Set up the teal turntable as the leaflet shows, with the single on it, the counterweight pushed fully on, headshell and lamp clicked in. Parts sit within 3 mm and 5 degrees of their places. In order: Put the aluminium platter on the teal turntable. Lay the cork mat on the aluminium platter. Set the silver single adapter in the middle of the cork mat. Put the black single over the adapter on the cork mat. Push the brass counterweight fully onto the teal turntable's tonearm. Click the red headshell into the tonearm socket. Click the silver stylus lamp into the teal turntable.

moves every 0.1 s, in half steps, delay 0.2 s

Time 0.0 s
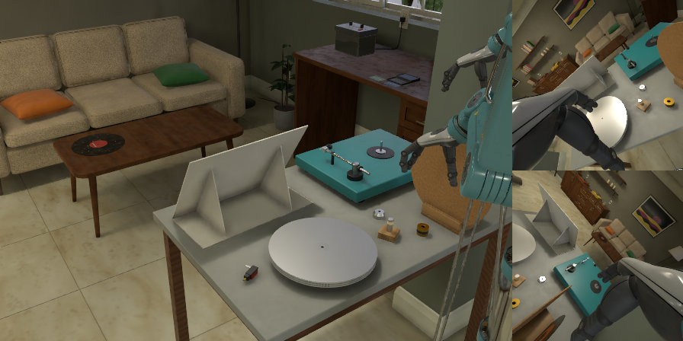C528 R651627595500600500427500568096t515488623i521606624m504606625e733546567 L608651520500600500573500432096t515512623i521394624m504394625e602604433

hold
R491502498498506501500 L489498499499494498500
R477504494494514500500 L472496496500486494500
R453506489485526500500 L444492493502474485500
R430510481477540498500 L414488490502460477500
R413512473472550498500 L392486488500448473500
R404514470470556498500 L382484487500444471500e467496508
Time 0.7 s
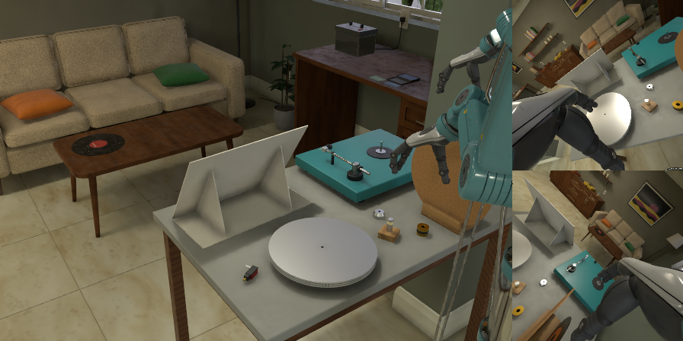C528 R644628593499600492437506577096t515488623i521606624m504606625e731555566 L600650519508600501582494443096t515512623i521394624m504394625e601604432

R404514472470556498500 L383484486502444470500e441490511
R409514472472554498500 L389484484502446470500e419484509
R426510476477544498500 L409486487500456477500e423482506
R449508482483530499500 L435490490499470484500e441484505
R472504491492518500500 L465494494500482492500e465488502
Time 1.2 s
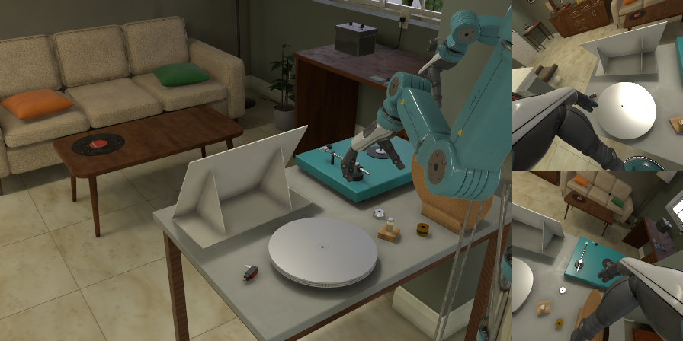C528 R618632584490594466483532593096t515488623i521606624m504606625e699583562 L569645516533594513594468491096t515512623i521394624m504394625e585602434

R491502496 L487496498
L498500501500498500500
hold
hold
R500502500 L500502500
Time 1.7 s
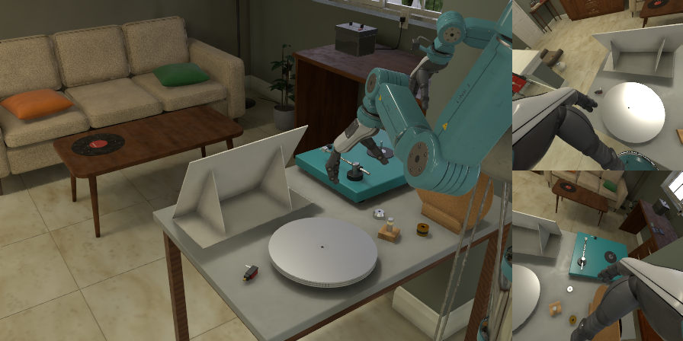C528 R614632583487592464491535593096t515488623i521606624m504606625e694585561 L565644515535592516594465499096t515512623i521394624m504394625e580600434

R500510500e499514496 L502510501e482506497
R501522502e496530493 L502522499e476514497
R500532500e495544491 L498532499e485528498
R500540500e497550490 L498540501e496538499
R500550500e497554488 L500550500e500544500
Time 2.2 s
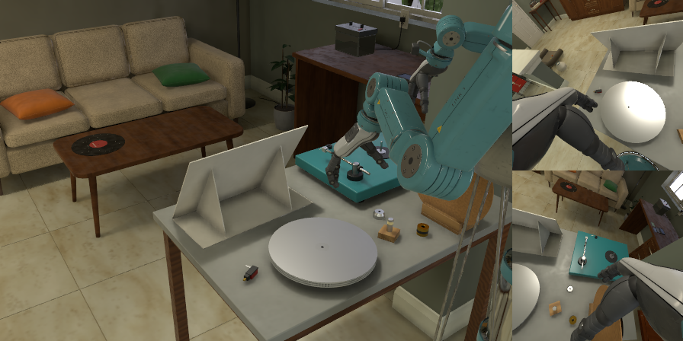C528 R614637583487592464491535593096t515488623i521606624m504606625e694590560 L565649515535592516594465499096t515512623i521394624m504394625e577603434

R500554500e496554487 L502554499e502544499
R500548500e497550490 L502548499e502542499
R500542500e496548495 L500542500e500542500
R500542500e496548495 L498540501e500544500
R500544500e496548495 L498542501e500544500
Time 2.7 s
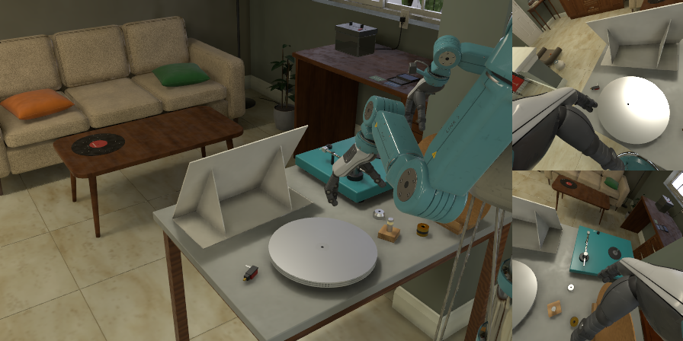C528 R614649583487592464491535593096t515488623i521606624m504606625e694601557 L565661515535592516594465499096t515512623i521394624m504394625e577612434

R500542500e497546497 L500540500e500542500
R500542500e496546495 L502542499e500542500
R500540500e496546495 L500542500e498542501
R500542500e496546495 L500544500e498542501
R500540500e497546497 L500540500e498542501
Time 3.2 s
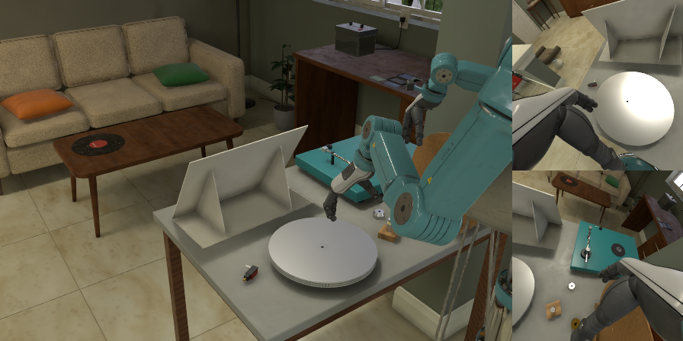C528 R614661583487592464491535593096t515488623i521606624m504606625e693617556 L565673515535592516594465499096t515512623i521394624m504394625e577626434

R500542500e497546497 L500542500e500544500
R500542500e497548497 L500542500e500544500
R500542500e496548495 L500542500e498544501
R500540500e496548495 L500540500e498544501
R500542500e496548495 L500542500e498544501
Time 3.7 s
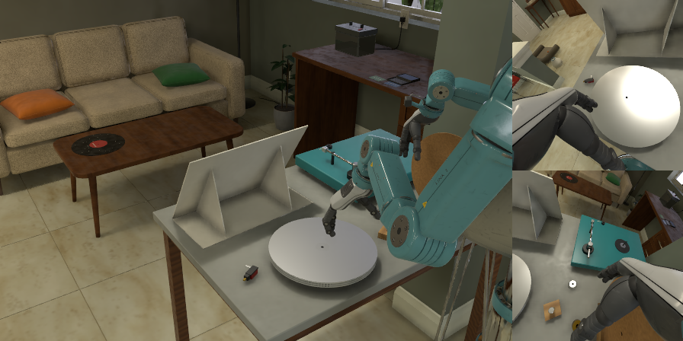C528 R614672583487592464491535593096t515488623i521606624m504606625e692629555 L565684515535592516594465498096t515512623i521394624m504394625e577637434

R500544500e496548495 L500544500e500544500
R500542500e496548495 L500542500e498544501
R500542500e494550493 L500542500e498544501
R500538500e494550493 L500538500e498544501
R500530500e493548496 L500528500e496542501
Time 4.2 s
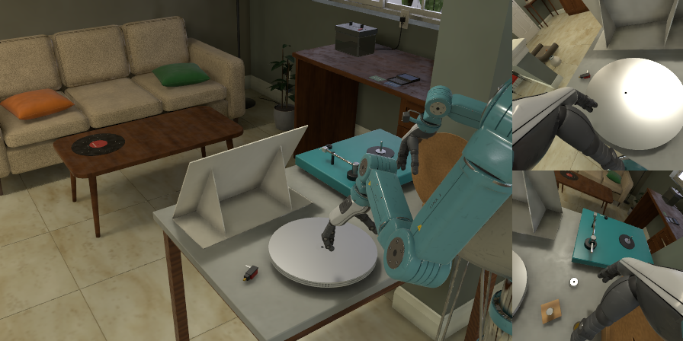C528 R614683583487592464491535593096t515488623i521606624m504606625e691642553 L565695515535592516594465499096t515512623i521394624m504394625e577649434

R500518500e494534495 L500518500e496528501
Re494518493 Le498512501
hold
hold
hold
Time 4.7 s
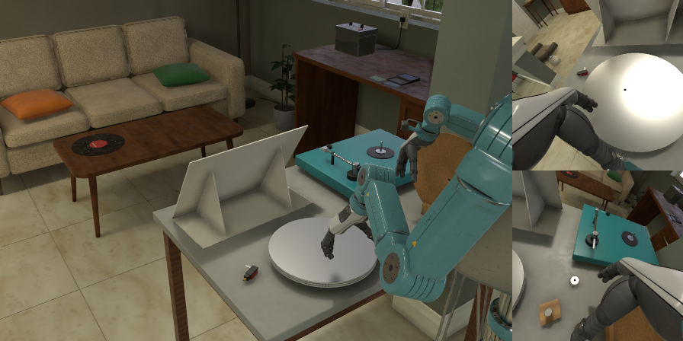C528 R614687583487592464491535593096t515488623i521606624m504606625e690649552 L565699515535592516594465498096t515512623i521394624m504394625e576655434

hold
R486490496496508499500t500505501i500495501m500494500 L480496497500492494500t500495501i500505501m500506500
R470480490489518499500t500511501i500489501m500489500 L458494493500480487500t500489501i500511501m500511500
R445476483481532499500t500511501i500487501m500488500 L424496489501464481500t500489501i500513501m500512500
R424482476475546499500t500512500i500489500m500488500 L398502486501450475500t500488500i500512500m500512500
R413510471472552498500t500512500i500489500m500488500 L383518484502444470500t500488500i500511500m500512500e455476517
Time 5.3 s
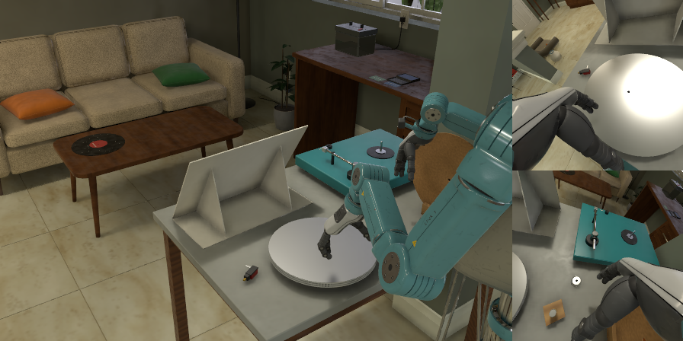C528 R610685582484590460499540592086t515496624i521597626m504598625e681650551 L559699514539590520591459508086t515504624i521403626m504402625e574654435

R412542469472552498500t500512500i500489500m500488500e413488488 L382538482501442468500t500488500i500511500m500512500e447470519
R421572471475548499500t500507500i500494500e441480505 L389552482502446470500t500493500i500505500e455468530
R433590478479542500500t500510500i500495500m500497500e456476515 L404558486501452475500t500490500i500505500m500503500e464468540
R445600483482536501500t500501500i500498500m500498500e456480507 L433550490499464484500t499500500i500502500m500502500
R454596486485530500500t500503500i500496500m500496500e449484490 L457538494499478490500t500497500i500504500m500504500
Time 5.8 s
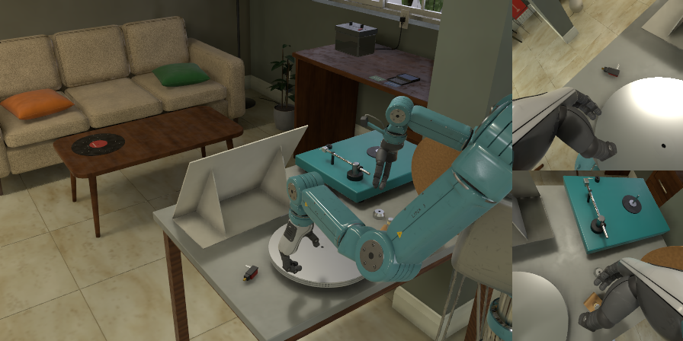C528 R589691574467581451534559573056t515511624i521582626m504582625e663648549 L532705511547579540566438543056t515489624i521418626m504418625e565648440

R468576489490522501500t501511498i500491499m500494499 L478520496501490496500t501488498i500509499m500506499
R481550491494514502500t500501500i500498500m500498500 L493506498t500499500i500502500m500502500
R493526496t500499500 Lt500501500
hold
R501502502 Lt500502500
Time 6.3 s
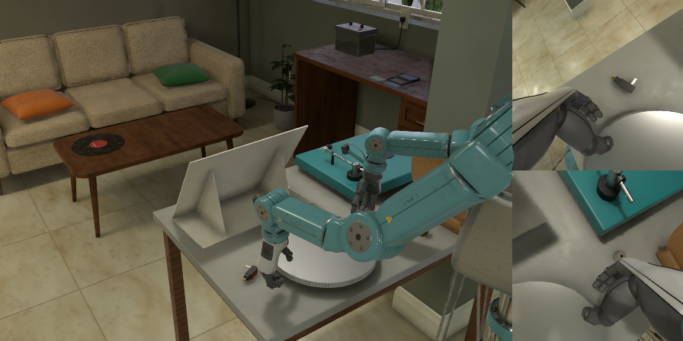C528 R578713570455574450550567554042t516519624i521575625m504577625e650643547 L522713510546574549550432554042t515481624i521425625m504423625e560643446

Rt500499500 Lt500501500
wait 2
R498506499 L502508501
R494514495 L506516505
R491522490 L509524508499498502500
R488528487 L512528511
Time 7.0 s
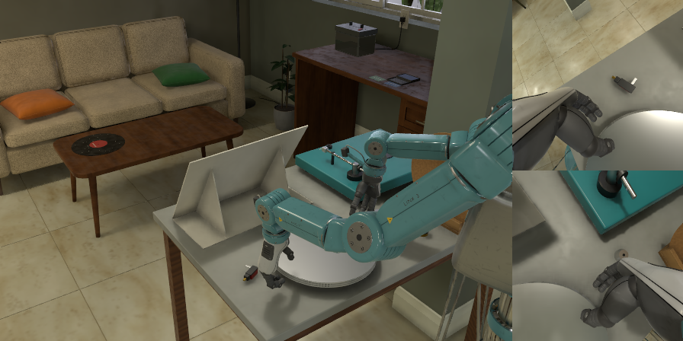C528 R578714570454574451550567555046t515516624i521577626m504578625e650643547 L522714510546574549550433554046t515484624i521423626m504423625e560643447

R484524482 L515524514
R482518480 L516516518
R480508481 L518510520
R482504482 L516506518
R487502485 L512502513
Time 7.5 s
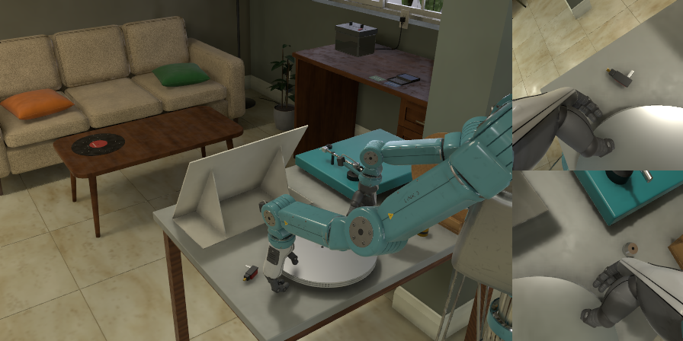C528 R574720566454574451550567555046t515516624i521577626m504578625e643640544 L526720514545575549551433555046t515484624i521423626m504423625e562643451

R491500492 L509500508
hold
R499500498499500498500
hold
L500500500
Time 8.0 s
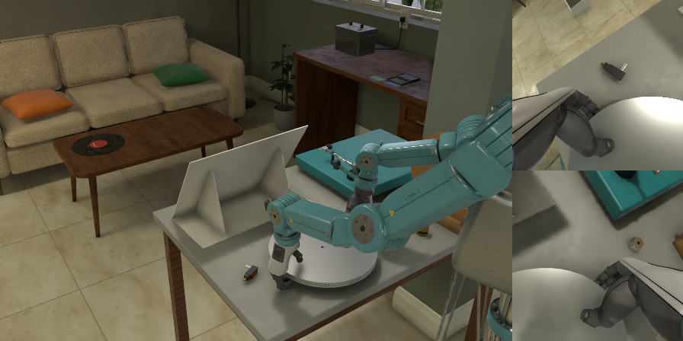C528 R571720564455574451550567555046t515516624i521577626m504578625e641639543 L528720516545575549551434555046t515484624i521423626m504423625e563643453

Rt500503500i500496500m500497500 Lt500497500i500504500m500503500
R500500500t500505500i500494500m500495500 Lt500495500i500506500m500505500
Ri500494500m500495500 Li500506500m500505500
Rt500504500i500499500m500495500 Lt500496500i500506500m500505500
Rt500504500m500495500 Lt500496500i500501500m500505500
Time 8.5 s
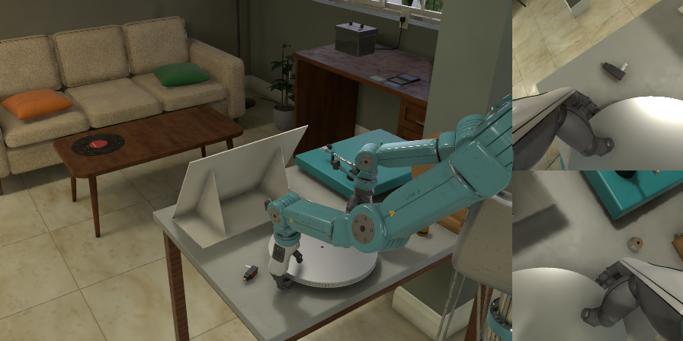C528 R571720563455574451551567554041t515519624i521574626m504575625e641639543 L528720516545575549551433555041t515481624i521426626m504425625e563643453

Rm500495500 Lt500496500m500505500
Rt500504500m500500499 Lt500496500m500505500
Rt500504500m500501499 Lt500496500m500500499
Rt500504500 Lt500496500m500499499
Rt500504500 Lt500499500
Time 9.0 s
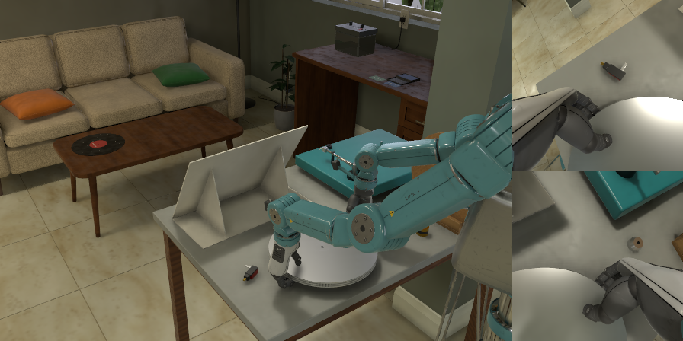C528 R571720563455574451551567554031t516527624i521574626m504572625e641639543 L528720516545575549551433555030t515474624i521427626m504431625e563643453

Rt499504500 Lt501487496i500512497m500507498
L500500500t502473490i499522493m500513496
Rt500505499i500493499m500498500 Lt504464483i499528490m500516494
Rt502520493i499483496m500492498 Lt504465484
Rt504533485i499474492m500487496
Rt505535483i499473491m500487495
Ri499472490m501486495
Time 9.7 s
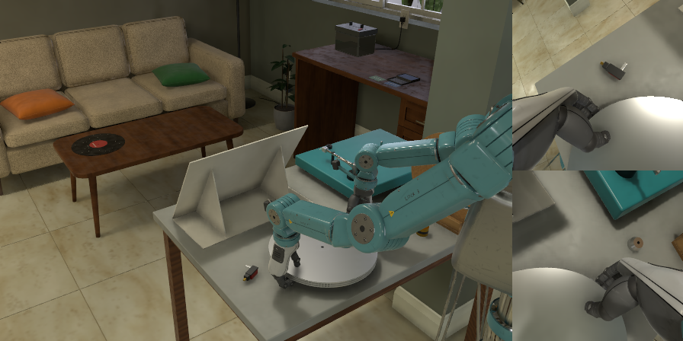C528 R571720563455574451551567554024t515532624i521572625m504570625e641639543 L528720517546573550550432554022t515469623i521431625m504433625e563643453

hold
hold
R500496500 L500496500
R500490500 L500490500
R500478500e514506506 L500478500
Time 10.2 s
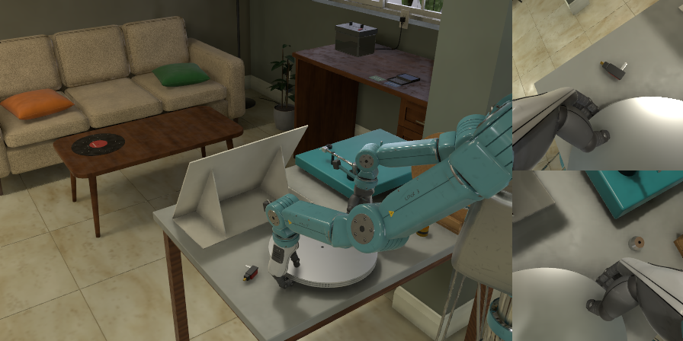C528 R571720564454573449550569553021t515534623i520571625m505569625e641639543 L528720517546573551549432554021t515469623i521432625m504433625e563643453

R500464500e519508509 L500464500
R502452501m500485494 L502452501t505469485m501516493
R505438503 L505438503
R513432509 L512432505
R518430511 L519430509e495502489
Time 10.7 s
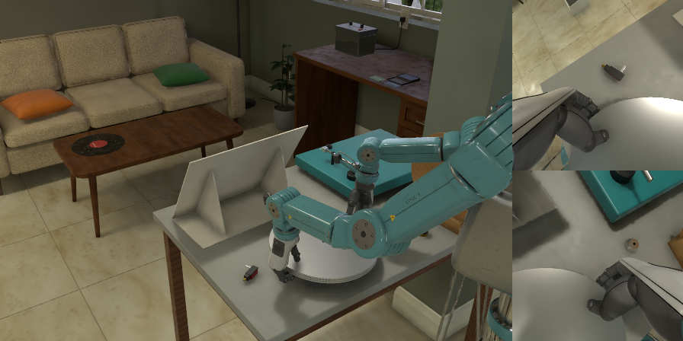C528 R572712564454573449550569553020t514535623i520571625m504570626e647642546 L528712517546573551549432554020t515467622i522432625m504433625e564645449

R525430516 L527432513495498504500e486494487
R529430521505498496500e531494537 L532430516e478490490
R533432522e538484551 L534432517e475486493
R536434523e535482548 L537434519e482486501
R538434522503498495500e530484537 L539436520495498504500t506470486e495490512
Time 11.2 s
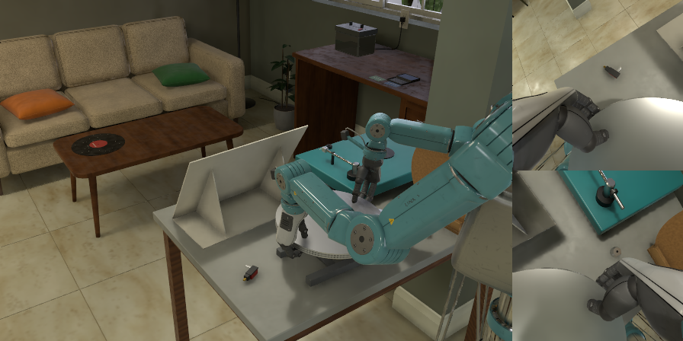C528 R577695567454573449549568554020t514535623i520571625m504570626e657643553 L535695520545573551549432554020t514467622i522431625m504433625e560644445

R538436524 L541438519e494490516
R543440527503498497500 L546440522497498503500e486484517
R546444530505498496500 L549444525e483478520
R549452532505496494500t507531485m500485493 L553452526495498504500e488478524
R546460530e536476537 L551460525e489478526
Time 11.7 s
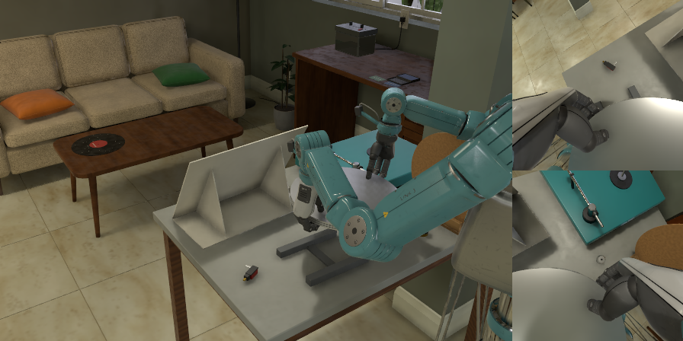C528 R588679574454572448548569554020t514535623i520571625m504570626e666640561 L546679526545573552548431555020t515467622i522432625m504433625e558641447

R538474524e533474536 L541474519e490482524
R526482517e524480526 L527484513e495486518
R512490507e510488512 L514490504e498492513
R504494501505500496500 Le498494509
hold
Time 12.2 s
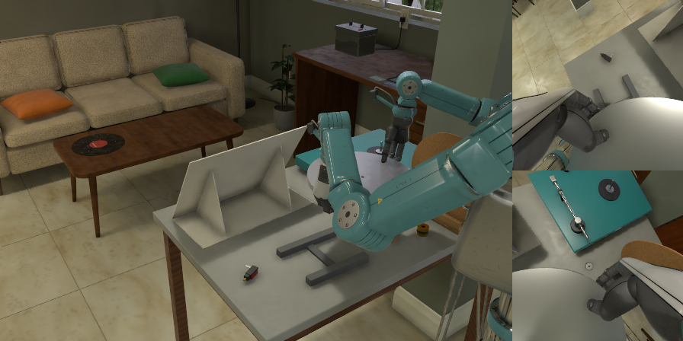C528 R597672580455572447547569555020t514535623i520571625m504570626e674636567 L556672531544573552547432556020t515467622i522432625m504433625e556638450

L500496500495498506500
hold
hold
Lt506470487m501517492
B501504500
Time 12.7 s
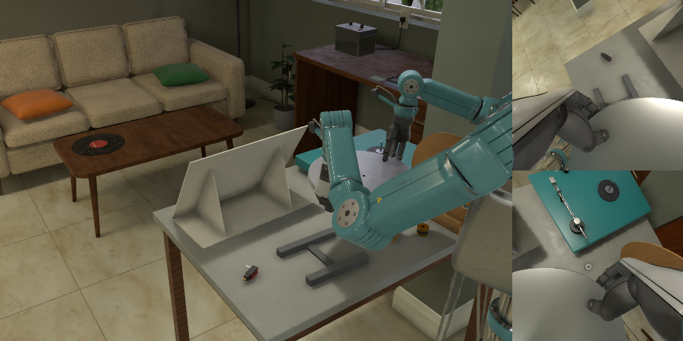C528 R597672580455572447547569555020t514535623i520571625m504570625e674636568 L556672531544573553547432556020t515467622i522431625m504433625e556638451

B502510500
B504517500
B506524500
Rt507530486m501484493 B508532500
B509538500
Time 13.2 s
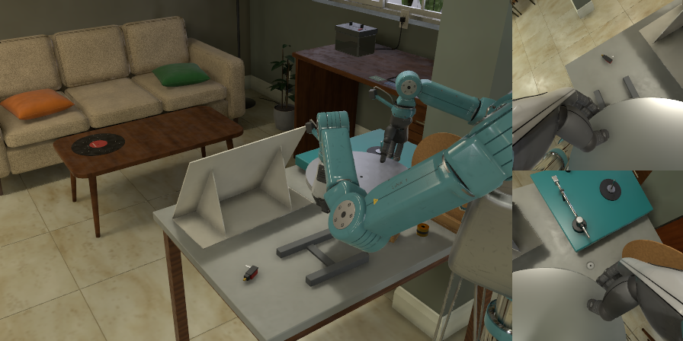C528 R593672577455572447547569555020t514535623i520571625m504570625e669636564 L552672528544573553547432556020t515467622i522432625m505433625e550638447

B511543500
R499496498 Lt507470487 B512548500
B513554500
B514558500
B515561500
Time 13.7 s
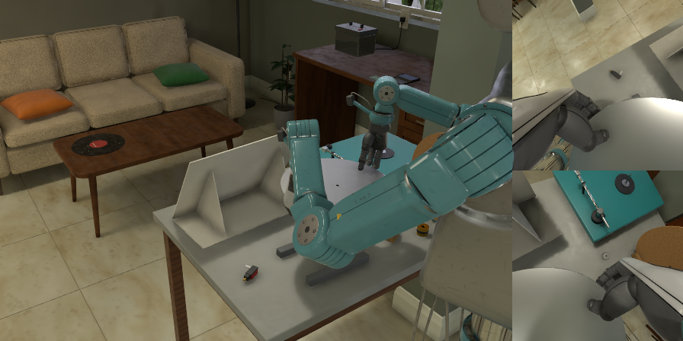C528 R573672564455572447547569555020t514535623i520571625m504569626e647636550 L532672515544573553547432556020t515467623i522432625m505433625e529638433

L499496498495500504500 B516564500
B516567500
B516568500
B517569500
Rt508530486m500484492 B517569500
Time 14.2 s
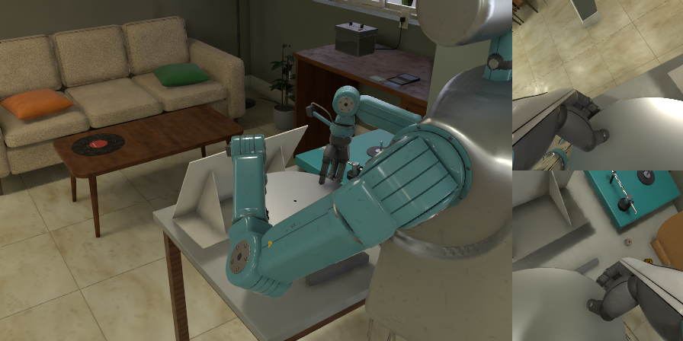C528 R546672546455572447547569555020t514535623i520571625m504569625e623636533 L505672497544573552547431556020t515467623i522432625m505433625e505638417

B517568500
B516566500
B515564500
B515562500
B514558500
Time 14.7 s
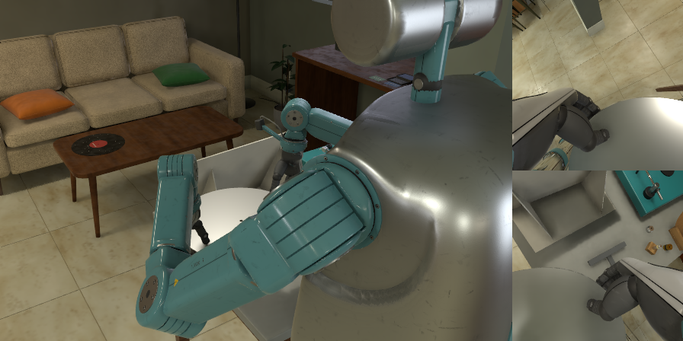C528 R513672524455572447547569555020t514535623i520571625m503569625e591636512 L472672476544573552547431556020t515467623i522432625m505433625e472638395

Lt508471486m499518491 B513554500
B512549501
L504496499 B511543500
B509537500
B507531500
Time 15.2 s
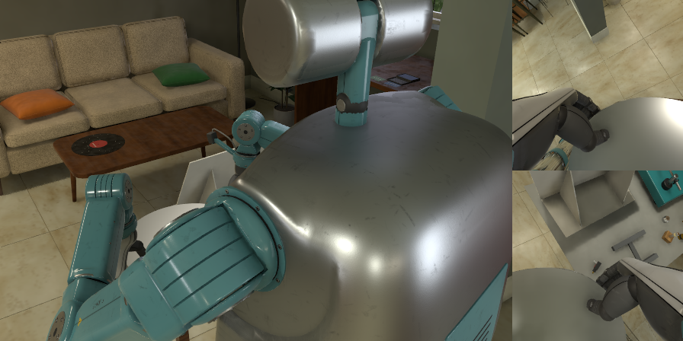C528 R484672505455572447547569555020t514535623i520571625m503569625e560636492 L443672456544573553547431556020t515467623i522432625m504433625e442638375

B506525500
B505518500
B503511500
hold
B506504500
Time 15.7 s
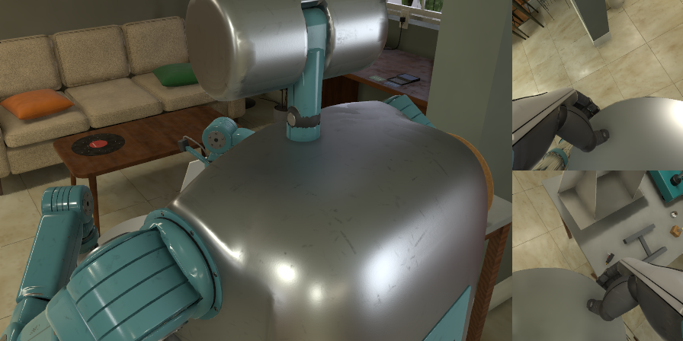C528 R473672497455572447547569555020t514535623i520571625m503569625e550636485 L432672448544573553547431556020t515467622i522432625m504433625e432638368

B517509500
B529517500
B538523500
Rt508529487m501483492 B545528500
B550530500
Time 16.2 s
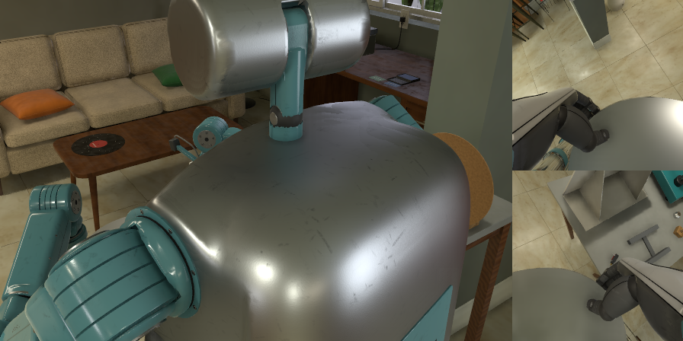C528 R463672499455572447547569555020t514535623i520571625m503569625e537636487 L422672450544573552547431556020t515467622i522432625m504433625e418638370

B553531499
B553531499
B551530500
B546527500
B538523500
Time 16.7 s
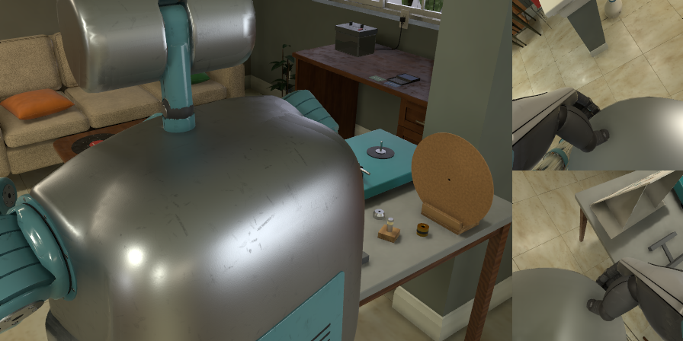C528 R430672506455572447547569555020t514535623i520571625m503569625e505636494 L389672457544573552547431556020t515467622i522432625m504433625e386638377

B529517500
B519511500
B508505499
B507501497
B517500493
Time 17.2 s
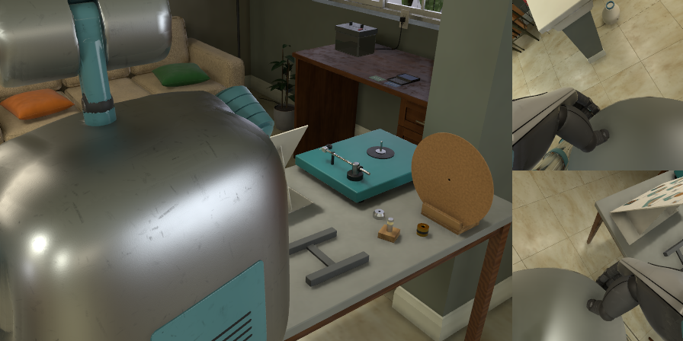C528 R411672510455572447547569555020t514535623i520571625m503569625e488636498 L370672461545573552547431556020t515467622i522432625m504433625e370638381

B531502487
B544503482
R493500504505500494500m502483491 Lt508471487m501519490 B553503479
R500496500 B559504477
B561504475
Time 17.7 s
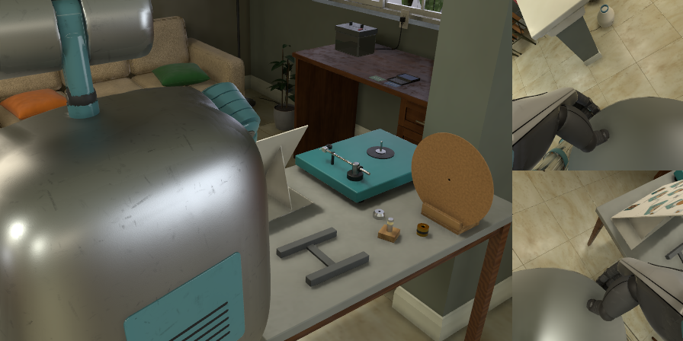C528 R407672519453572449549569553020t514535623i520571625m503569625e483636504 L364672472546573551549431554020t515467622i522431625m504433625e360638392

B560503475
B555503477
B548503480
B538502484
B525501489
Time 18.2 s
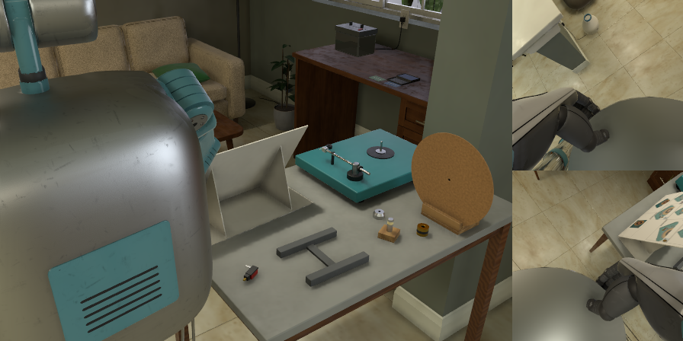C528 R394672546449572453553569548020t515535623i520570625m504569625e469636523 L346672503551573546553431549020t515467622i522432625m504433625e336638423

B512501495
hold
hold
hold
hold
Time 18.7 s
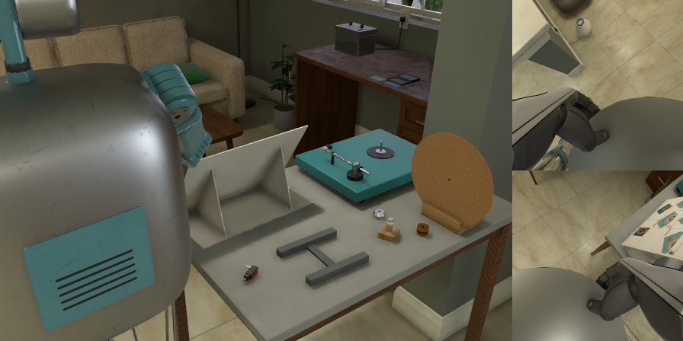C528 R390672556447572455555569547020t515535623i520570625m504569625e464636531 L341672515552573544555431547020t515467622i522432625m504433625e328638435

Rt507528487m500482490
hold
hold
R502496499500500500500 L499496498500500500500
L499496498 B504500498
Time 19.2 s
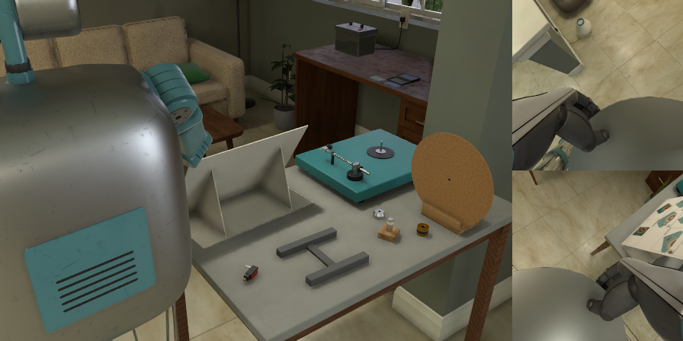C528 R390672555447572455555569547020t515535623i520570625m503569625e464636531 L341672514552573545555431547020t515467622i522432625m504433625e328638435

B510501496
B518501493
B524502490
B530502488
B536502486
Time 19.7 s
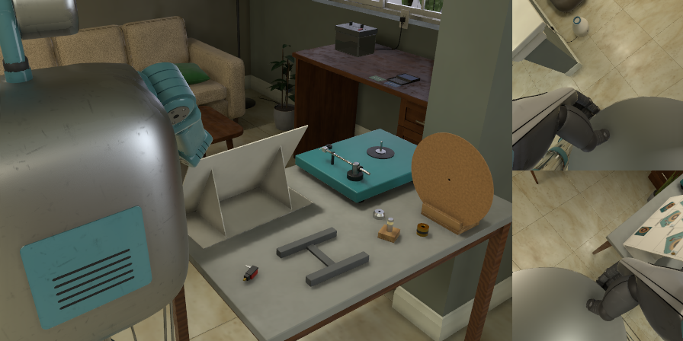C528 R389672560445570455554571545019t515535623i519570625m503568624e462636535 L339672519555571545555429545019t516467623i522432624m504434625e323639441

B542502483
B547503481
B552503479
B556503477
B560503475
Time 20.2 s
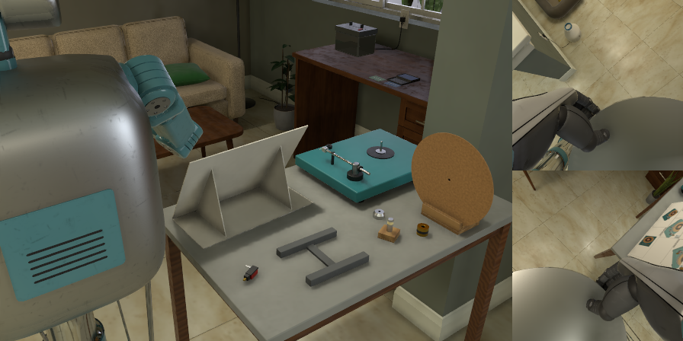C528 R382672579442570458557571541019t515535623i519570625m503568624e453636550 L330672541557571541557429542019t516467623i522432624m504434625e309639466

B563503474
Lt507472488m501518490 B566504473
B569504473
Rt506529487i501475491 B571504472
R500496500 B571503471
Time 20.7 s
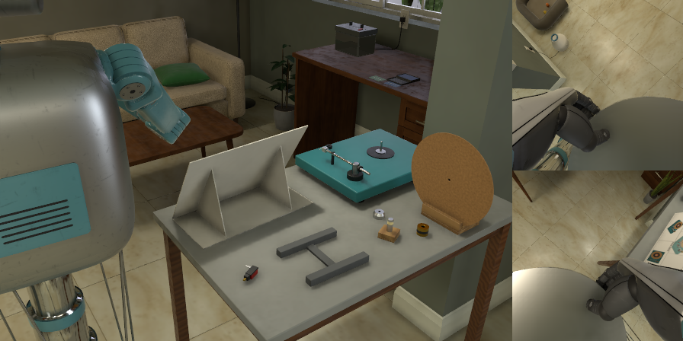C528 R376672606439570463560571536019t515535623i519570625m503568624e445636569 L321672573561571536561429536019t516467623i522432624m504434625e294639496

B571503470
B572503471
B571504471
B570504472
B568503473
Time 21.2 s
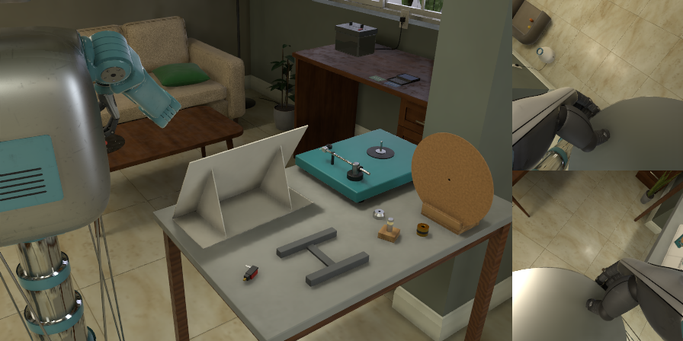C528 R370672644435570471564571528019t516535623i522569625m503568624e434636602 L312672618565571528565429529019t516467623i522433624m504434624e274639549

B565503474
B561503474
B558503476
B554503478
B550503480
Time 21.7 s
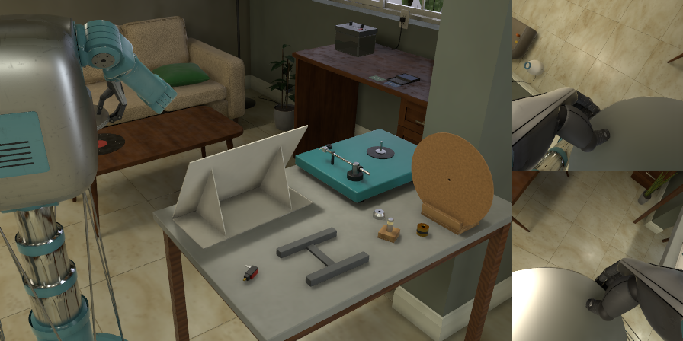C528 R369672676432570478567571521019t516535623i522569625m503568624e428636627 L308672656567571522567429522019t516467623i522433624m504434624e265639591

B545503482
Rt505528488i499476492 B539503484
B533502486
B527502489
B521501492
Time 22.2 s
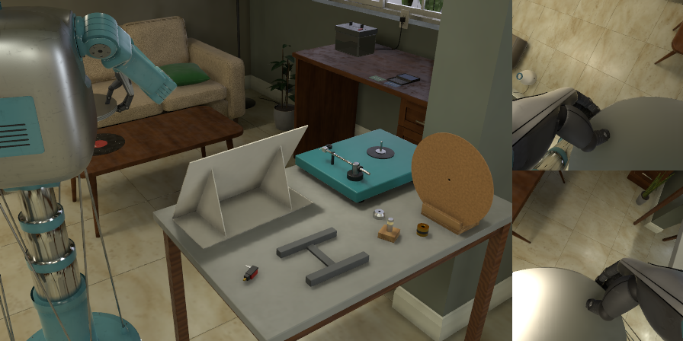C528 R370672699431570483568571516019t516535623i522569625m503568624e426636644 L308672683569571517569429517019t516467623i522433624m504434624e260639619

B514501494
B508501497
B503500497
B505500491
B510500480
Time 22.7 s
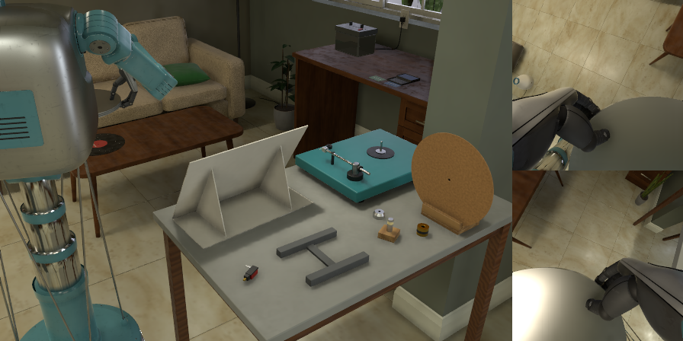C528 R371672706430570484568571515019t516534623i523569625m503568624e425636649 L309672692569571515569429515019t516467623i522433624m504434624e259639627

B517500469
B523499458
B529499449
B533499441
B536499434
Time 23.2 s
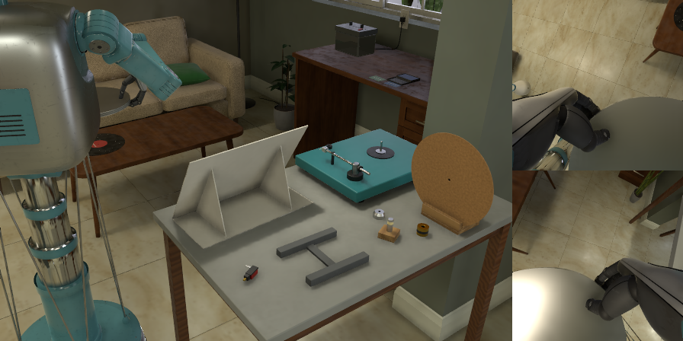C528 R384672710429570492570571507019t516534623i523569625m503568624e433636648 L320672703570571508570429508019t516467623i522433624m504434624e265639648

B539498429
Lt506472488m501519490 B541498425
B542497423
B542497422
B541498424
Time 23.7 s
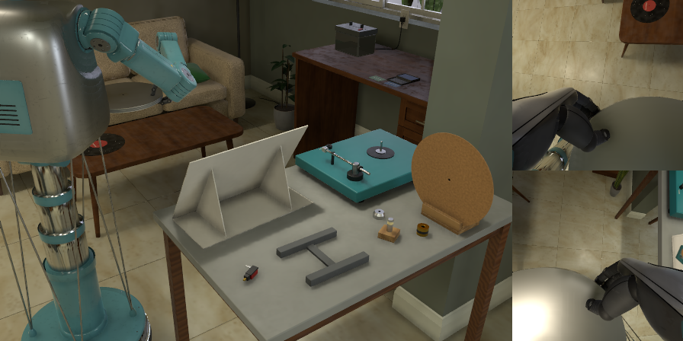C528 R415672716430570511569571488019t516534623i523569625m503568624e446636642 L352672726570571489570429489019t517467623i522433624m506434625e285639688

B539498426
B537498431
B534498437
B531499444
B526499452
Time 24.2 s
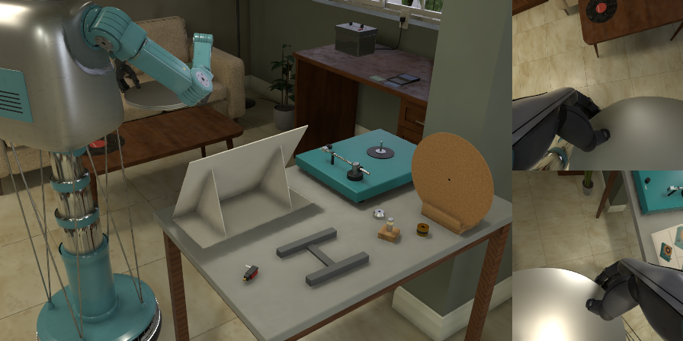C528 R449672712436570530563571470019t516534623i523569625m503568624e458636632 L391672739564571470564429470019t517467623i522433624m507434625e315639720

B521499462
B515500472
B509500483
B504500493
B504501495
